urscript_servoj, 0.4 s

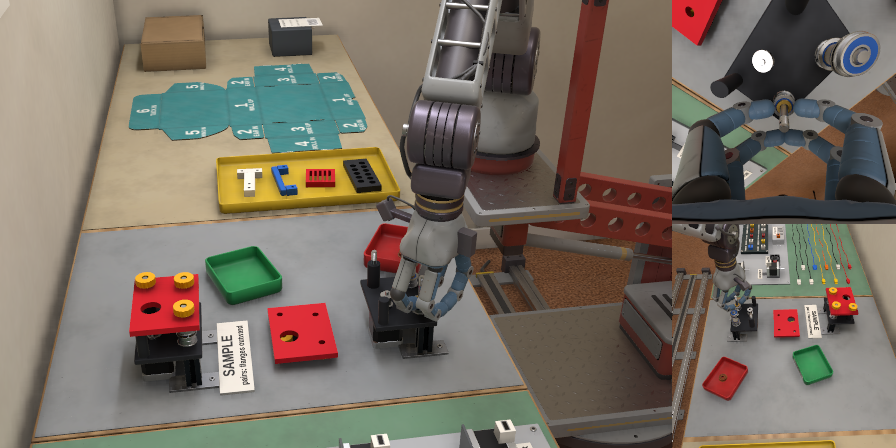R joints -63 38 92 0 51 -159, 575 541 870, 0 -1 -100, -73 -68 1, 18, tips 19 -16 131, 18 18 131, -18 6 130, -18 -6 130. Torso joints 342. Camera 839 1392 1502, -14 -86 -50, -99 16 0
servoj([-1.1082, 0.6656, 1.5980, -0.0049, 0.8908, -2.7768])
rq_move(219)
set_thumb([0.019, -0.016, 0.131])
set_index([0.018, 0.018, 0.131])
set_middle([-0.018, 0.006, 0.130])
set_ring([-0.018, -0.006, 0.130])
set_torso([0.342])

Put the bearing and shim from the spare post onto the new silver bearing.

servoj([-1.1081, 0.6665, 1.6000, -0.0048, 0.8867, -2.7763])
rq_move(210)
set_thumb([0.019, -0.019, 0.131])
set_index([0.018, 0.020, 0.131])
set_middle([-0.018, 0.010, 0.130])
set_ring([-0.018, -0.009, 0.130])
